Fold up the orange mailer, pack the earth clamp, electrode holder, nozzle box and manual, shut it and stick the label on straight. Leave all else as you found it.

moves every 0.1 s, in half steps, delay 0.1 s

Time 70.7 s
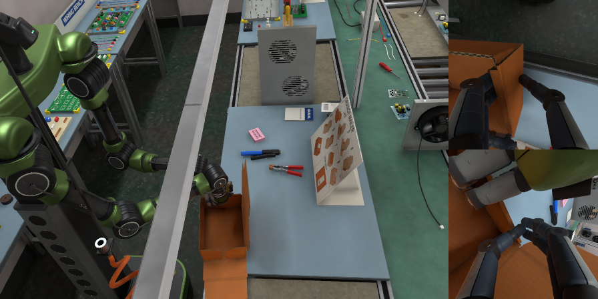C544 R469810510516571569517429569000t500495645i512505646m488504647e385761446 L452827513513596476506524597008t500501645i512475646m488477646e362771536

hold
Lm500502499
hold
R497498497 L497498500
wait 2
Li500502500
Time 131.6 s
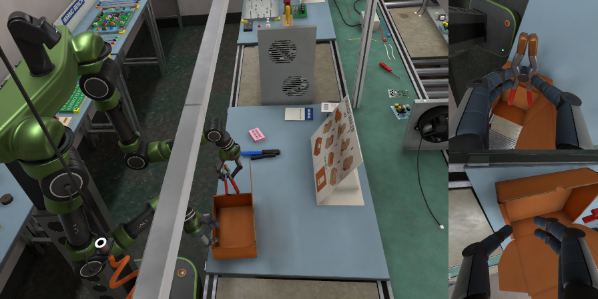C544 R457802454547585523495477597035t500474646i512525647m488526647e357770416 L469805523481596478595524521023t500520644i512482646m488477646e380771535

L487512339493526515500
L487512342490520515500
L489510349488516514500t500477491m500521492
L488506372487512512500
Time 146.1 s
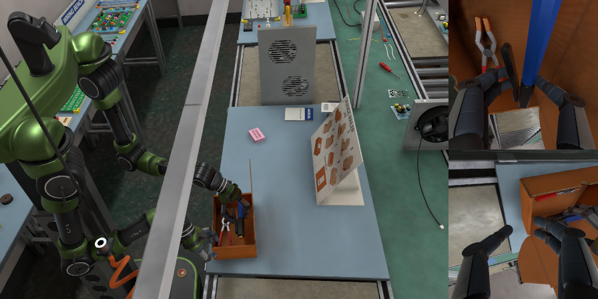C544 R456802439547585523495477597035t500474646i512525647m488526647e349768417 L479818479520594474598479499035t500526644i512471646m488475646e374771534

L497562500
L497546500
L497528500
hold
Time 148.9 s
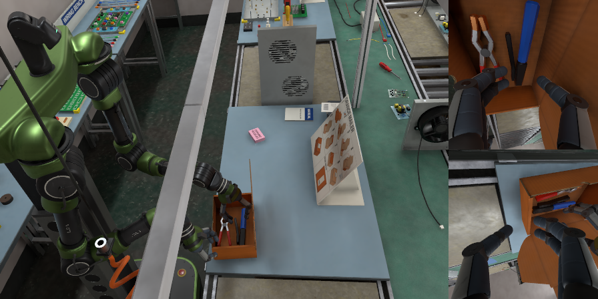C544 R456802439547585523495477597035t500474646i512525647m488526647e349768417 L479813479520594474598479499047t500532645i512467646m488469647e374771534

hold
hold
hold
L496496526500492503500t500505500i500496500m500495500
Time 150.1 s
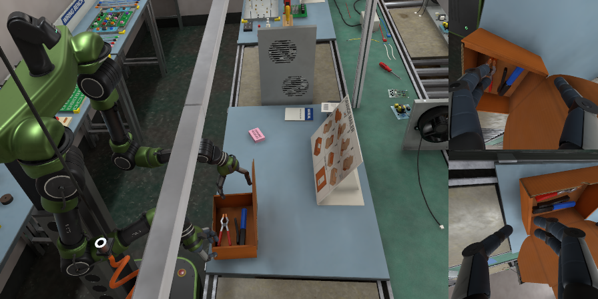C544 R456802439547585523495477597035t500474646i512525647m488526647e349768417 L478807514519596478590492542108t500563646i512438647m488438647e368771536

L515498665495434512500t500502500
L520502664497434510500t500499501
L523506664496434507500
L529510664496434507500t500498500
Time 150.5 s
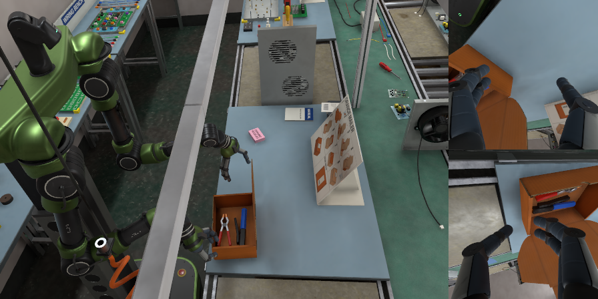C544 R456802439547585523495477597035t500474646i512525647m488526647e349768417 L481807544520596482566500575111t500565646i512438647m488437647e374771535

L533514662498434506500
L537516660499436504500
L538520659500436503500
L542522657500436503500
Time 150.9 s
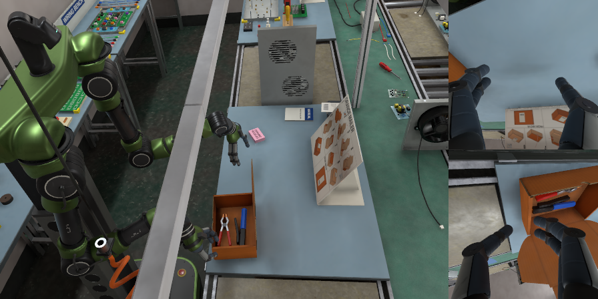C544 R456802439547585523495477597035t500474646i512525647m488526647e349768417 L487810570523597488535504593109t500564645i512438647m488437647e386770539

L545526657500436503500
L549528655502436501500
L552530652503436500500
L551532646504438501500
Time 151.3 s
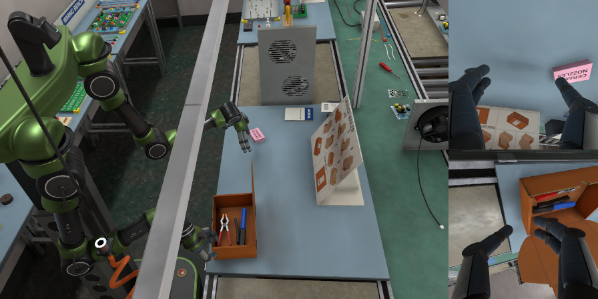C544 R456802439547585523495477597035t500474646i512525647m488526647e349768417 L494815592525597494505505600109t500564645i512438647m488437647e397767545

L549530639506440500500
L542524620504448498500
L533518594504460498500
L519510558504476498500
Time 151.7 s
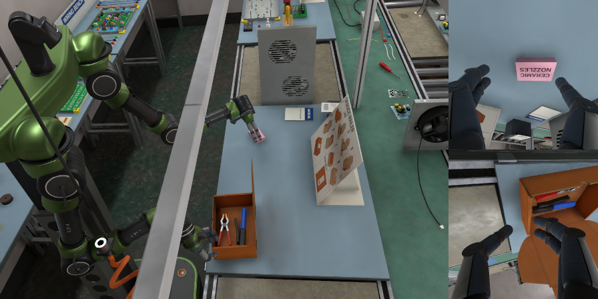C544 R456802440547585523495477597035t500474646i512525647m488526647e349768417 L502820614525597504473503596109t500564645i512438647m488437647e414759555

hold
hold
L499496502500498500500
hold
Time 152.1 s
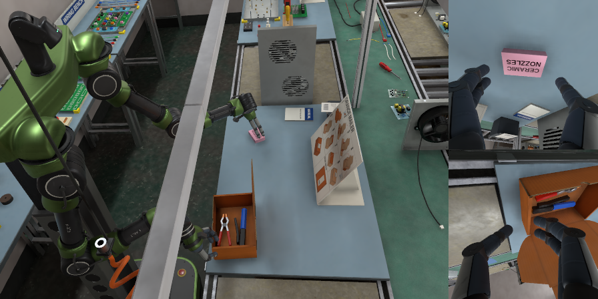C544 R456802440547585523495477597035t500474646i512525647m488526647e349768417 L503821620525597507466502594109t500564645i512438647m488437647e419754560

hold
hold
L500516497
L500532497
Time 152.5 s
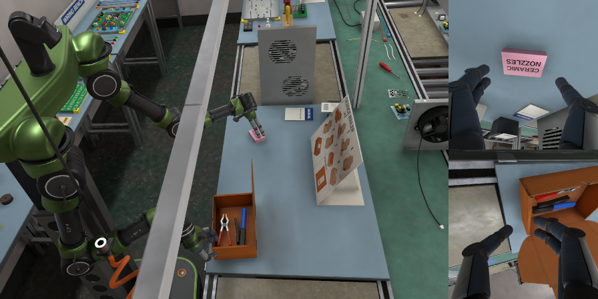C544 R456802440547585523495477597035t500474646i512525647m488526647e349768417 L504821620525597507465502594109t500564645i512438647m488437647e420754560

L500546497
L498548499
L498544499501498498500
L497536497
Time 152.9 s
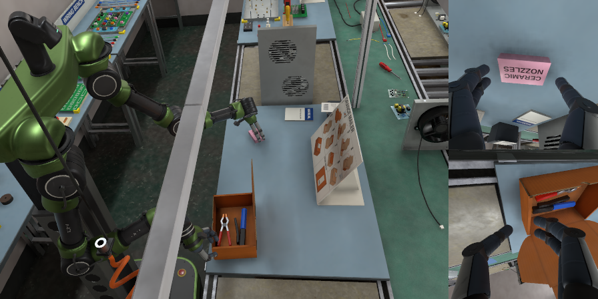C544 R456802440547585523495477597035t500474646i512525647m488526647e349768417 L504829620525597507465502594109t500564645i512438647m488437647e422752561

hold
L498508499
hold
hold
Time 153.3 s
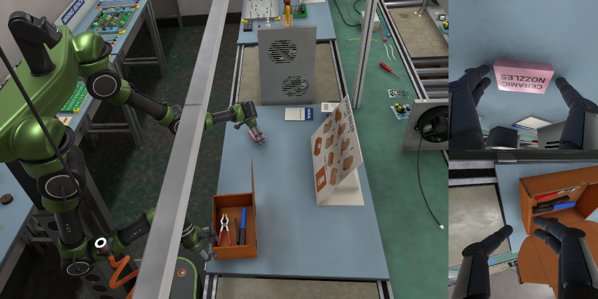C544 R456802440547585523495477597035t500474646i512525647m488526647e349768417 L504832620525597508464502593109t500564645i512438647m488437647e423752561

hold
Lt500495500i500504500m500503500
L497498497m500504500
Lt500495500i500504500
Lt500495500i500504500m500504500
Lt500495500i500504500m500504500
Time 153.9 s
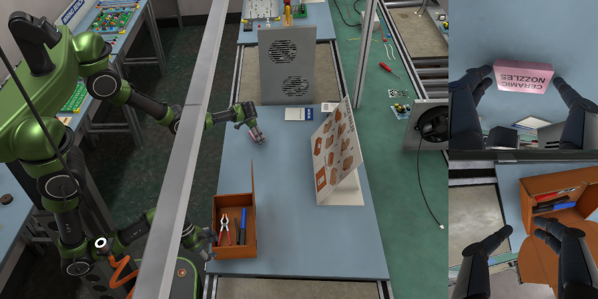C544 R456802440547585523495477597035t500474646i512525647m488526647e349768417 L504832620525597508464502593101t500559645i512441647m488441647e423752561

Lt500495500i500505500m500504500
Lt500495500i500505500m500504500
Lt500494500i500505500m500504500
Lt500494500i500505500m500504500
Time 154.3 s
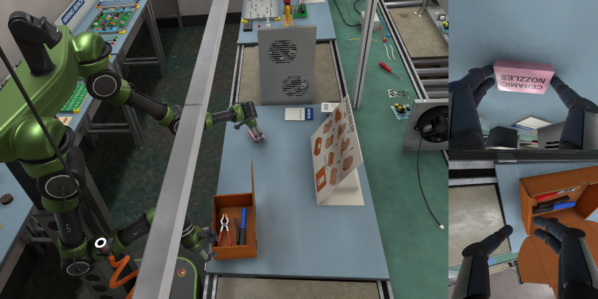C544 R456802440547585523495477597035t500474646i512525647m488526647e349768417 L504832620525597508464502593090t500553645i512447647m488445647e423752561

Lt500494500i500505500m500504500
Lt500494500i500505500m500504500
Lt500500501i500499500m500504500
Lt500501500i500499500m500500499
Lt500496500i500503500m500502500
Lt500491499i500506500m500504500
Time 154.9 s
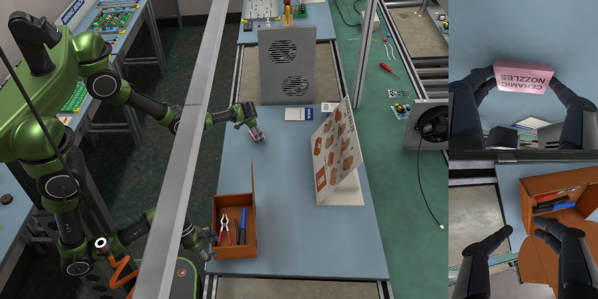C544 R456802440547585523495477597035t500474646i512525647m488526647e349768417 L504832620525597508464502593084t500550646i512449647m488449646e423752561

Lt500491500
Lt500492500i500507500m500506500
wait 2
L498484499
L498470499
L498452499
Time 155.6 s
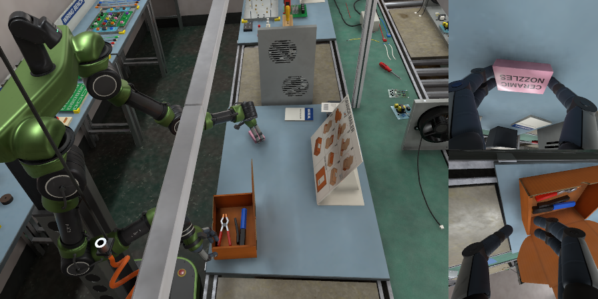C544 R456802440547585523495477597035t500474646i512525647m488526647e349768417 L504831620525597508464502593080t500547645i512450646m488450646e422752561

L497444495500502500500
L490446478499508502500
L481454455497518503500
L471460420495532503500
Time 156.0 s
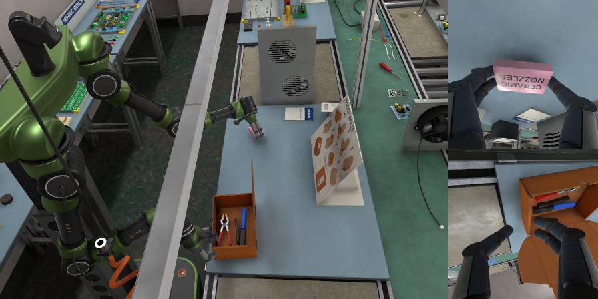C544 R456802440547585523495477597035t500474646i512525647m488526647e349768417 L503823618525597507467502594080t500547645i512450646m488450646e418756558

L459464391493542505500
L450462368492552503500
L444462355492556503500
L444462350493560502500
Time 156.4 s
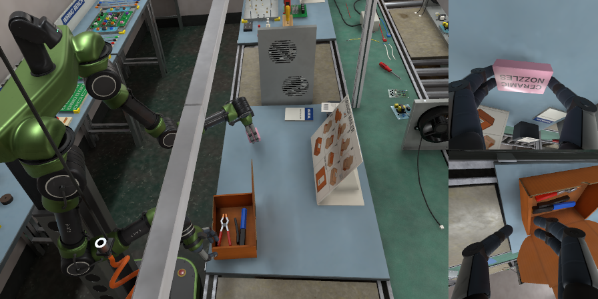C544 R456802440547585523495477597035t500474646i512525647m488526647e349768417 L498818604523597499485504599080t500547645i512450646m488450646e409762551

L447464347493560502500
L448466345493562502500
L451468345493562502500
L452472344494564500500
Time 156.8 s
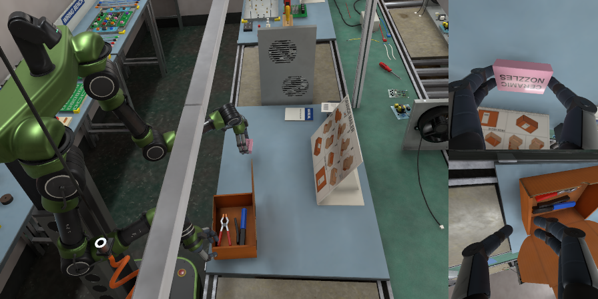C544 R456802439547585523495477597035t500474646i512525647m488526647e349768417 L490812579520597489518508598080t500547645i512450646m488450646e394768542

L456476342496564502500
L460478340497564500500
L464482338497566500500
L467486338496566499500
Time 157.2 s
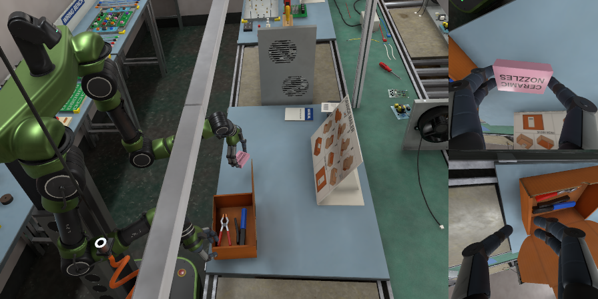C544 R456802439547585523495477597035t500474646i512525647m488526647e349768417 L482808553514597481551510585080t500547645i512450646m488450646e382771536

L469490337497566497500
L475492335498566496500
L480496333497568495500
L484498334498568493500
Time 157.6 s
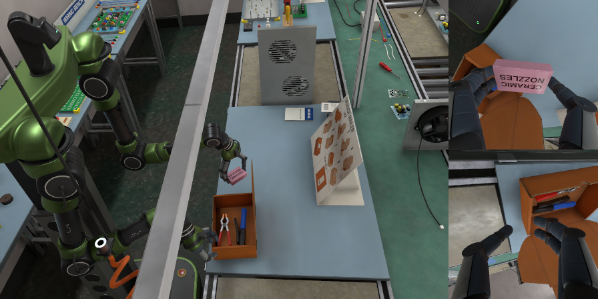C544 R456802439547585523495477597035t500474646i512525647m488526647e349768417 L477806524506597477582509557080t500547645i512450646m488450646e376771534

L485500332497568492500
L488502335497566492500
L490504342497564492500
L492504364497554492500
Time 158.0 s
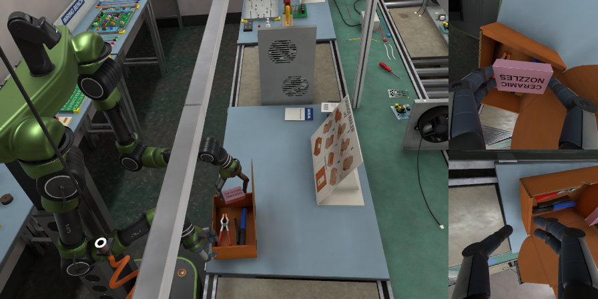C544 R456802439547585523495477597035t500474646i512525647m488526647e349768417 L475806497500597475597506523080t500547645i512450646m488450646e378771533

L494502393498542493500
L497500432497526495500
L499500465
hold
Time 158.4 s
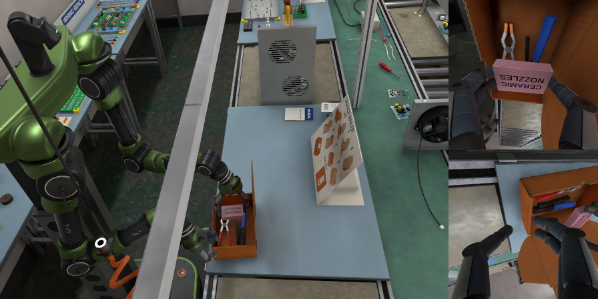C544 R456802439547585523495477597035t500474646i512525647m488526647e349768417 L474807481498597475600502500080t500547645i512450646m488450646e381771530

hold
hold
hold
L497516500
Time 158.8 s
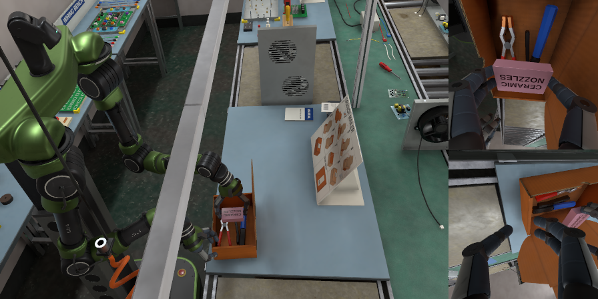C544 R456802439547585523495477597035t500474646i512525647m488526647e349768417 L474807480498596474600502499080t500547645i512450646m488450646e381771530

L497536500
L497558500
L499568502
L499566502
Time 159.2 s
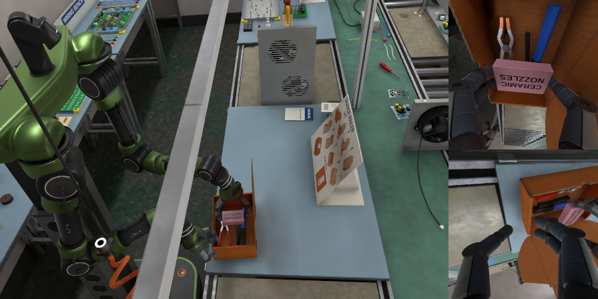C544 R456802439547585523495477597035t500474646i512525647m488526647e349768417 L474814479498596474600502499080t500547645i512450646m488450646e380771531

L499558502
L497546500
L497536500
L497522500
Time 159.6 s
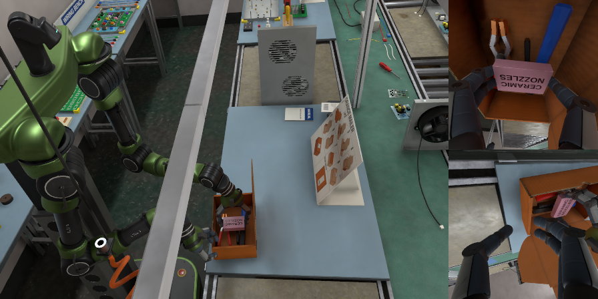C544 R456802439547585523495477597035t500474646i512525647m488526647e349768417 L474823480498596474600502499080t500547645i512450646m488450646e379771531

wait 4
Lt500496500i500503500m500503500
Lt500501500i500500501m500500501
Lt500502500i500498500m500498500
Lt500503500i500497500m500497500
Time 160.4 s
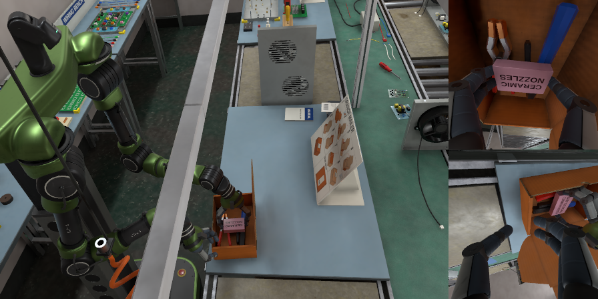C544 R456802439547585523495477597035t500474646i512525647m488526647e349768417 L474825480498596474600502499082t500548645i512449647m488449647e379771531

Lt500504500i500496500m500496500
Lt500503500i500497500m500497500
Lt500504500i500500499m500501500
Li500502500m500502500
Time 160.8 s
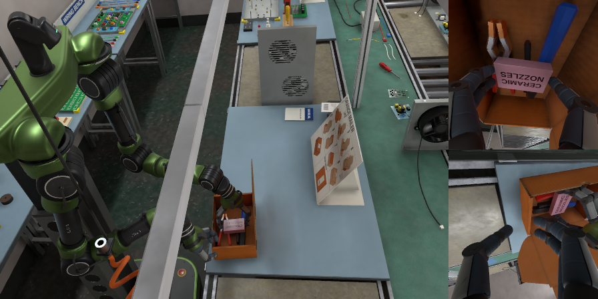C544 R456802439547585523495477597035t500474646i512525647m488526647e349768417 L474825480498596474600502499090t500553645i512446646m488446647e379771531

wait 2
L499492502
L499478502
L499458502
L497438500
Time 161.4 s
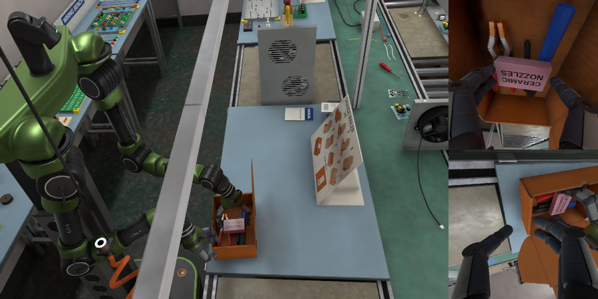C544 R456802439547585523495477597035t500474646i512525647m488526647e349768417 L474823480498596474600502499090t500554645i512447647m488447647e379771531

L497428500
L498430499
L498446499
L497468500
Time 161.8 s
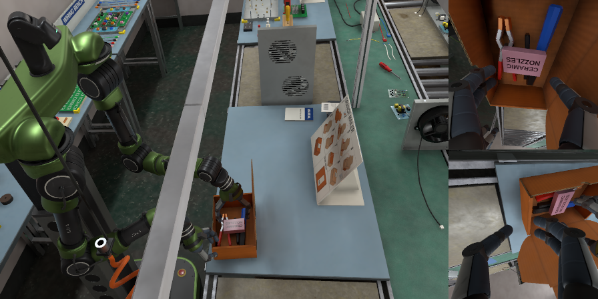C544 R456802439547585523495477597035t500474646i512525647m488526647e349768417 L474812480498596474600502499090t500554645i512447647m488447647e380771531

hold
L499494502
hold
hold
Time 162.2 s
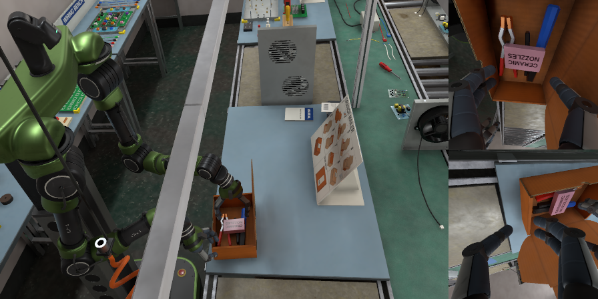C544 R456802439547585523495477597035t500474646i512525647m488526647e349768417 L474809480498596474600502499090t500554645i512447647m488447647e381771531

R493498496 L498496524502492501500t500504500i500496500m500496500
R485498493 L498494551503480503500t500512500i500488500m500488500
R476500488 L497490590503464505500t500518500i500485500m500485500
R470500483 L497488618503452508500t500515500i500486500m500487500
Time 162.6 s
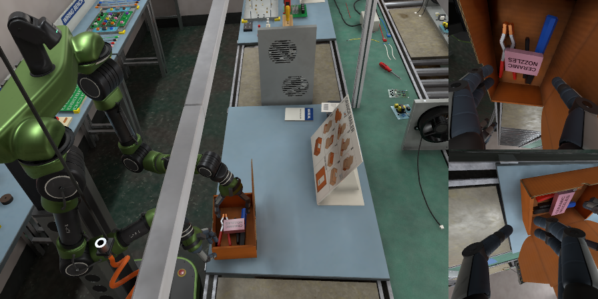C544 R455802438547585523495476597035t500474646i512525647m488526647e347768417 L474809486499597475600503508110t500564646i512438647m488437647e379771532

R463498479 L498486641507440511500t500509500i500490500m500491500
R457498476 L501484650509434511500m500495500
R452500473 L505484654511428512500i500498500
R448500469 L510482655512424513500
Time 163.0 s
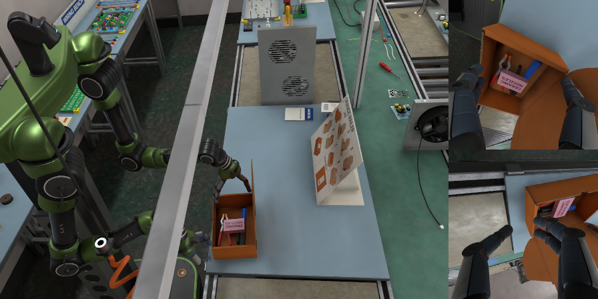C544 R450802435547585523495477597035t500474646i512525647m488526647e342766416 L474807506501597477592508537126t500573646i512428647m488428647e376771534

R442500466 L515484658515420513500
R442498466 L518484657517418514500
R444500468 L521484654518416513500
R448498472 L522484650518414513500
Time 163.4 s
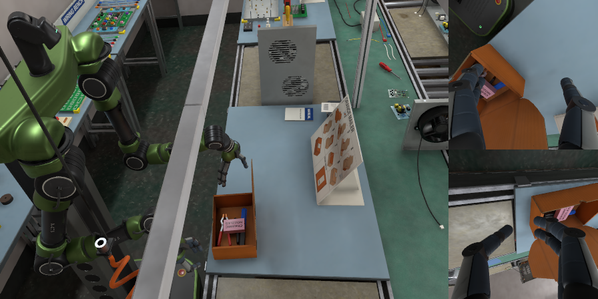C544 R440802429547585523495476597035t500474646i512525647m488526647e329761416 L477804535502599486562510578126t500573646i512428647m488428647e382771534

R453500475 L521486644518416510500
R460498479 L522486634518418510500
R467500483 L519488613516430506500
R475498486 L514490588513444506500
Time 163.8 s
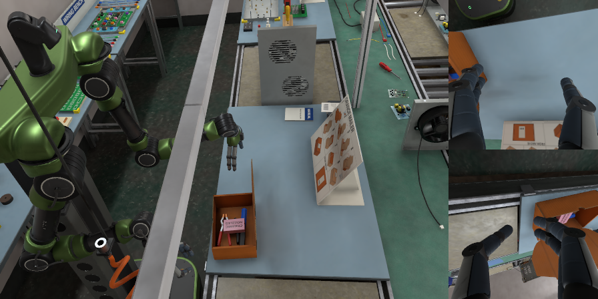C544 R433802425547585523495477597035t500474646i512525647m488526647e321756417 L481802557501600495521504598126t500573646i512428647m488428647e394769536

R482500490 L509494555509466502500
hold
L499496510503494500500
hold
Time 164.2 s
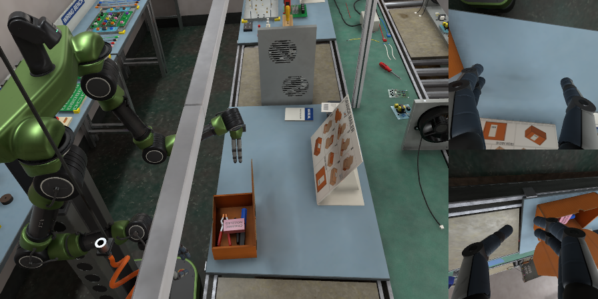C544 R431802424547585523495477597035t500474646i512525647m488526647e318755418 L482802564500600499506501600126t500573646i512428647m488428647e398767538

hold
hold
B501502500
B504509499
B508518497
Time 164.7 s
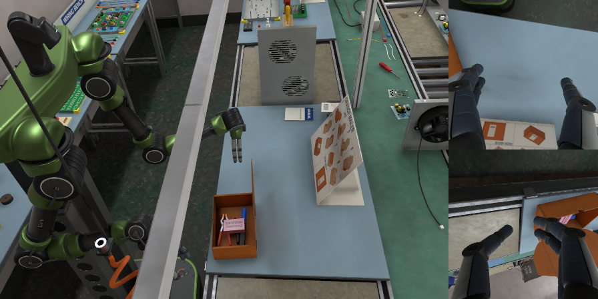C544 R431802424547585523495476597035t500474646i512525647m488526647e319755420 L482801565500600499506501600126t500573646i512428647m488428647e399767539

R500498506 B513528495
B517536494
B521544493
B524550492
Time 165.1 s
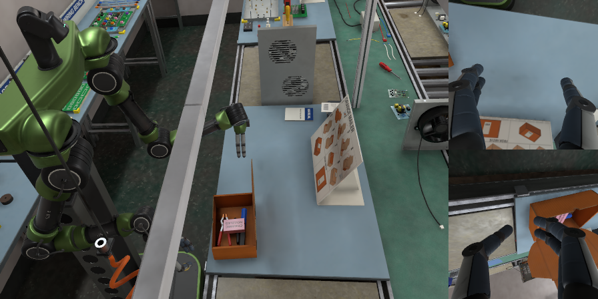C544 R435802434548585523496476597035t500474646i512525647m488526647e323755429 L488801573500600500507500600126t500573646i512428647m488428647e404767548

B526555491
B527558491
B529560491
B529561491
